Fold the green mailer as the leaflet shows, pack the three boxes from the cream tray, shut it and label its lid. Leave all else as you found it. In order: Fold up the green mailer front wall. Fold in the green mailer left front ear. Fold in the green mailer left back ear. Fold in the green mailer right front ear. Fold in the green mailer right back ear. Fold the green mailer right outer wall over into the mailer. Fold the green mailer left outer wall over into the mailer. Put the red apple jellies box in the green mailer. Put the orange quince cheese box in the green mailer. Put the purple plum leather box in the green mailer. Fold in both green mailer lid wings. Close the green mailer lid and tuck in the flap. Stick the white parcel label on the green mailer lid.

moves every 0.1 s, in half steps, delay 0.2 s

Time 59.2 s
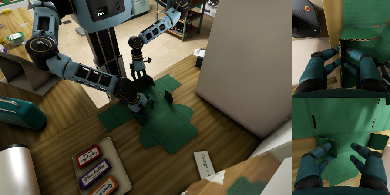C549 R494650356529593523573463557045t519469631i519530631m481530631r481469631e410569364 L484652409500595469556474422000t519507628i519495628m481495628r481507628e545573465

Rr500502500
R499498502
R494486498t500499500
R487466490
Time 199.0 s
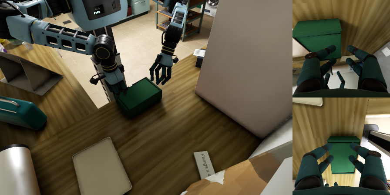C549 R463621363500600500440500580039t519472631i519528631m481528631r481472631e391540368 L510627383466584457559484421025t519521631i519480631m481480631r481521631e543577483

L503466529428486533500e508532609
L536458538423470525500e504526624
L573458553426450513500t500499500e498514637
L613468574434430499500e490500641
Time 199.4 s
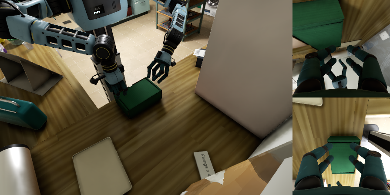C549 R463621363500600500440500580039t519472631i519528631m481528631r481472631e391540368 L506624385452562438561473425025t519521631i519480631m481480631r481521631e545581496

L644486602451414482500e488484642
L667508632476402469500e486464637
L671532664503398456500e482450624
L661552693532400448500e482436607
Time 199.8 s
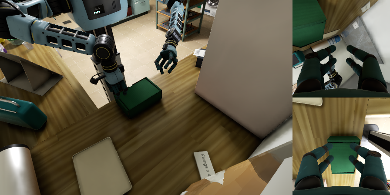C549 R463621363500600500440500580039t519472631i519528631m481528631r481472631e391540368 L518617392470528409579454460025t519520631i519480631m481480631r481521631e545581519

L642562715555408445500e485426589
L612560724573418448500e489422569
L582550723582432451500e493422549
L554536707586446459500e495430535
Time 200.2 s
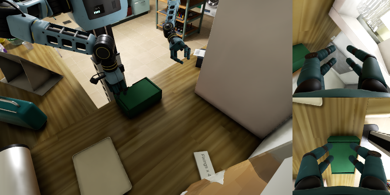C549 R463621363500600500440500580039t519472631i519528631m481528631r481472631e391540368 L547622418528529408575434502025t519520631i519480631m481480631r481521631e543571538

L533522680578460467500
L516512642565470477500
L508504598547480485500
L503500557
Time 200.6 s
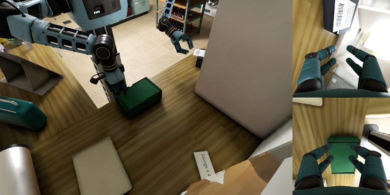C549 R463621363500600500440500580039t519472631i519528631m481528631r481472631e391540368 L562631457569550447554416491024t519520631i519480631m481480631r481521631e542558546

L500500526514494497500
hold
hold
L497498501
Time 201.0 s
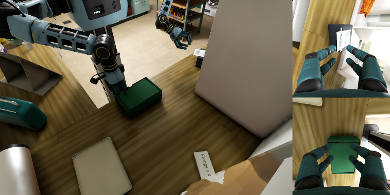C549 R464621363500600500440500580039t519472631i519528631m481528631r481472631e391540368 L564632470576554464550416478024t519520631i519480631m481480631r481521631e541554547

hold
L501506503499500497500
L511534505496500494500
L522556505495500491500
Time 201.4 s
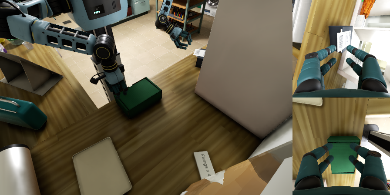C549 R464621363500600500440500580039t519472631i519528631m481528631r481472631e391540368 L564632470576555465550416477024t519520631i519480631m481480631r481521631e541555547

L530560501495500491500
L538548498
L541532489
L545520484
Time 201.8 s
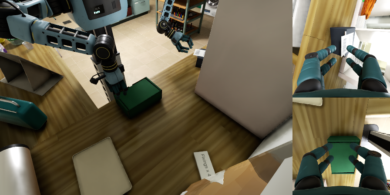C549 R464621363500600500440500580039t519472631i519528631m481528631r481472631e391540368 L568640470578551464546414479024t519520631i519480631m481480631r481521631e541561546

L542512481
L537506483
hold
L510500496
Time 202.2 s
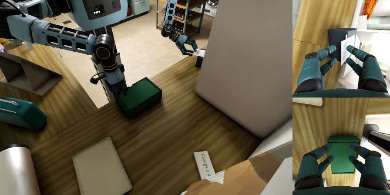C549 R464621363500600500440500580039t519472631i519528631m481528631r481472631e391540368 L575643468579550464546413479024t519520631i519480631m481480631r481521631e541565545

hold
Li500501500m500501500r500499500
Lt500496499i500506498m500507498r500493498
Lt500499500i500501500m500501500r500499500
Lt500496499i500506498m500507498r500493498
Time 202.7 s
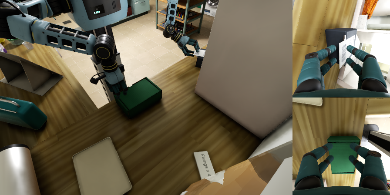C549 R464621363500600500440500580039t519472631i519528631m481528631r481472631e391540368 L577644467579550464546413479024t519520631i519480631m481480631r481521631e541566544

Lt500500501i500499501m500499501r500501501
Lt500498499i500504499m500504499r500496499
Lt500501501i500498501m500499501r500501501
Lt500496499i500505499m500506499r500494499
Lt500501501i500499501m500499501r500501501
Lt500496499i500506499m500506499r500494499
Lt500500501i500498501m500498501r500502501
Lt500497499i500503499m500504499r500496499
Lt500501501i500499501m500499501r500501501
Lt500496499i500506499m500506498r500494498
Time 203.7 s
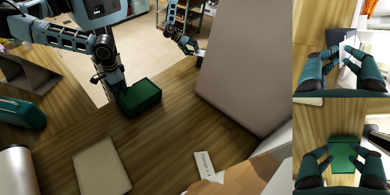C549 R464621363500600500440500580039t519472631i519528631m481528631r481472631e391540368 L577644467579550464546413479012t519514630i519487630m481488630r481513630e541566544

Lt500499501i500500501m500498501r500501501
Lt500497499i500503499m500504499r500496499
Lt500501500i500499501m500498501r500502501
Lt500496498i500505498m500506498r500495498
Lt500497501i500502501m500503501r500497501
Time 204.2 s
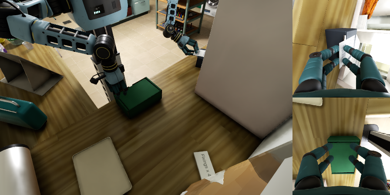C549 R464621363500600500440500580039t519472631i519528631m481528631r481472631e391540368 L577644467579550464546413479007t519512630i519489630m481490630r481510630e541566544

Li500503501
L500498500t500498501m500502501r500503501
Lt500495500i500504500m500504500
Lt500499500i500501500m500501500r500498500
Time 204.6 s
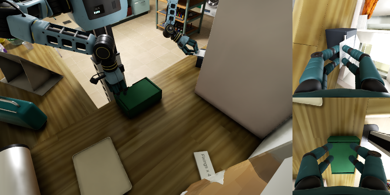C549 R463621363500600500440500580039t519472631i519528631m481528631r481472631e391540368 L577644467579550464546413479002t519510631i519491631m481492631r481509631e541566544

Lt500496498i500507497m500507497r500491497
Lt500492496i500513494m500513494r500485494
L500500500t500490495i500516492m500516492r500484493
Lm500515492
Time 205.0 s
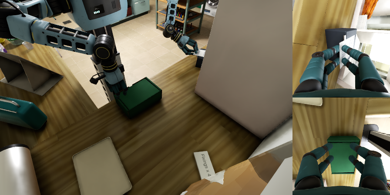C549 R463621363500600500440500580039t519472631i519528631m481528631r481472631e391540368 L577644467579550464546413479000t519508631i519492631m481493631r481509631e541566544

Li500513493r500486493
hold
hold
L497490503
L494478504500500500500
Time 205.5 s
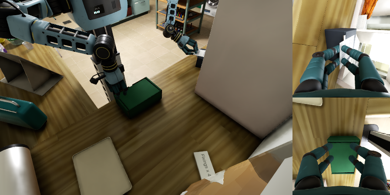C549 R463621363500600500440500580039t519472631i519528631m481528631r481472631e392540368 L578643467579550464545413479000t519507630i519494630m481494631r481507630e541566544

L491468505
L487460506
L483454506
L480448501
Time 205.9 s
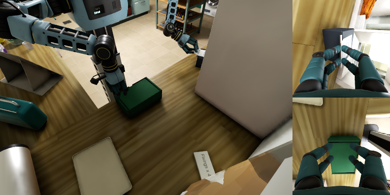C549 R464622362500600500440500580039t519472631i519528631m481528631r481472631e391540368 L578641467579550464545413479000t519507630i519495630m481495630r481507630e541564544

L481444494
L480440490
L479436487
L477434487
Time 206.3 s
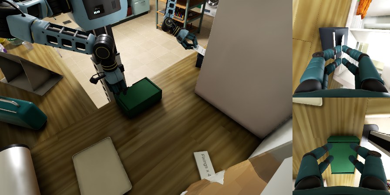C549 R463621363500600500440500580039t519472631i519528631m481528631r481472631e391540368 L574632467579550464545413479000t519507630i519495629m481495630r481507630e542558546

L480450490
hold
L494490500
hold
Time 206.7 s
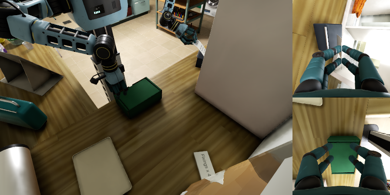C549 R464621363500600500440500580039t519472631i519528631m481528631r481472631e391540368 L571623465579550464546413479000t519507630i519495629m481495630r481507630e542552546

hold
hold
hold
Li500511495m500512494r500486493
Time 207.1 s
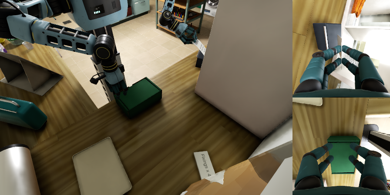C549 R464621363500600500440500580039t519472631i519528631m481528631r481472631e391540368 L571622465579550464545413479000t519507630i519495629m481495630r481507630e542552546

L496498498
hold
hold
hold
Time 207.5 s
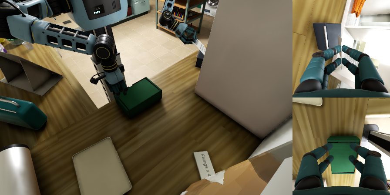C549 R463621363500600500440500580039t519472631i519528631m481528631r481472631e391540368 L571622464579550464545413479000t519507630i519495630m481495630r481507630e542552546

hold
L484502476498514499500
L470504451500530500500
L458506429500544500500
L451506420500550500500
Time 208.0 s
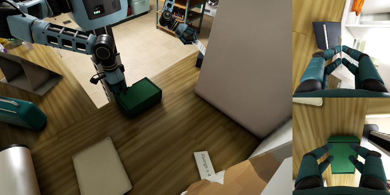C549 R464621363500600500440500580039t519472631i519528631m481528631r481472631e391540368 L571622464578550463545413479000t519507630i519495630m481495630r481507630e542553546

L447504418498550499500
L442504418498550499500
L442504420500550500500
L437502421500552500500
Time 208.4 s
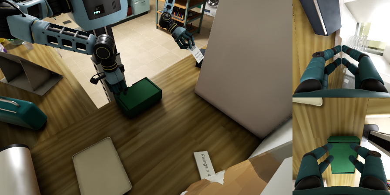C549 R464621363500600500440500580039t519472631i519528631m481528631r481472631e391540368 L562624449565550442537413467000t519507630i519495630m481495630r481507630e542557545

L435502422500552500500
L428500423500548500500
L416498425
L403494426
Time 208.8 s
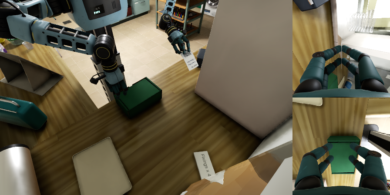C549 R464621363500600500440500580039t519472631i519528631m481528631r481472631e391540368 L552625436547550427527413458000t519507630i519495630m481495630r481507630e542562543

L393492424
Ri500499500m500499500r500502499 L386490424497500501500
R500500500498500499500t500504499i500494499m500494499r500507498 L383490422499498502500e461630411
R502500501t500503500i500496500m500497500r500504500 L381488421499496502500e448626399
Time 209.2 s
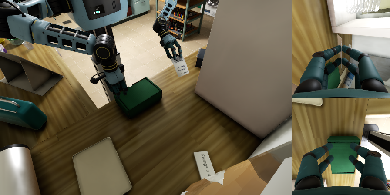C549 R464621363500600500440500580039t519472631i519528631m481528631r481472631e391540368 L537624424539550423522413456000t519507630i519495630m481495630r481507630e542575537

R506500500496500498500t500503499i500496499m500496499r500505499 L380488423500496500500e439614389
R510500502495500496500t500503501i500497501m500497501r500503501 L380488423
R513502501493500495500t500502500i500497500m500497500r500503500 L378490423498496499500
R514502502493500495500t500505499i500491498m500492498r500508498 L378494423498494499500
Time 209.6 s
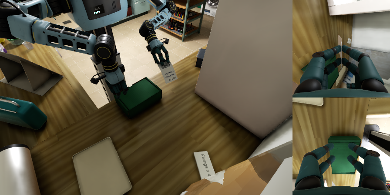C549 R464621362500600499440501580032t519475631i519524631m481524630r481476631e392540368 L521623412541550423524413456000t519507630i519495630m481495630r481507630e535596522

R516502502493500495500t500501500i500499500m500499500r500501500 L377498424496492498500
R519502501494500493500t500504499i500495499m500495499r500505499 L375500426496492498500i500510495r500485492
R519504501494500493500t500503501i500498501m500498501r500502501 L377502426496490498500
R522504500493500495500i500497501r500503501 L383504431496490498500
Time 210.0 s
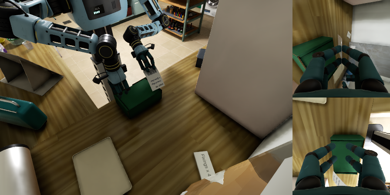C549 R467622362503600495440506580023t519479630i519519630m481519630r481481630e393540368 L499622398544549425525413458000t519507630i519495630m481495630r481507630e521608502

R523504501493500495500t500503501i500497501m500498501r500502501 L401508440496490498500
R525502502491500494500t500504500i500496500m500497500r500504500 L424510454494490498500
R525502502491500494500t500505500i500495500m500496500r500504500 L448512468496490498500
R527502502491500494500t500505500i500495500m500496500r500504500 L467512480496492498500
